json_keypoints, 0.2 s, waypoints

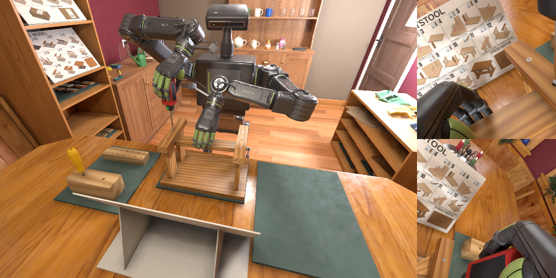R 436 -123 1134, 1 -17 -99, 94 -34 7, 35, tips 3 20 123, 21 68 125, 5 72 126, -12 76 122, -28 68 110. L 434 -29 956, -3 -22 -98, -100 2 2, 44, tips 15 -16 124, 21 -76 125, 4 -75 125, -12 -76 121, -28 -74 110. Base. Camera 1055 164 1397, -81 -20 -56, -24 97 0
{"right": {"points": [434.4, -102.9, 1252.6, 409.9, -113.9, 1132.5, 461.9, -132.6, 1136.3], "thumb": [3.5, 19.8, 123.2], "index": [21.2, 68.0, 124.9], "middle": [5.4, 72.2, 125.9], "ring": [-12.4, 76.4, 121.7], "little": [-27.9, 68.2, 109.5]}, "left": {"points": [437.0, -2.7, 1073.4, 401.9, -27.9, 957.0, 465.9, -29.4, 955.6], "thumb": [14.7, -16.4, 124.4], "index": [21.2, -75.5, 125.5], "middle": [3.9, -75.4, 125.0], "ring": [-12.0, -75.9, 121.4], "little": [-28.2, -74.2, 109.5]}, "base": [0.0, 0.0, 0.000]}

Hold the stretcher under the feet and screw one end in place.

{"right": {"points": [433.6, -103.1, 1246.5, 415.9, -116.6, 1126.9, 453.9, -130.2, 1129.7], "thumb": [8.3, 50.8, 114.2], "index": [20.6, 54.3, 120.1], "middle": [5.0, 62.8, 123.1], "ring": [-12.1, 72.4, 121.3], "little": [-27.6, 68.0, 109.5]}, "left": {"points": [437.0, -2.6, 1075.6, 409.4, -28.3, 959.1, 458.4, -29.5, 958.1], "thumb": [13.7, -48.7, 115.3], "index": [20.7, -57.2, 121.5], "middle": [4.3, -64.0, 121.4], "ring": [-11.9, -74.1, 121.2], "little": [-28.4, -72.3, 109.5]}}
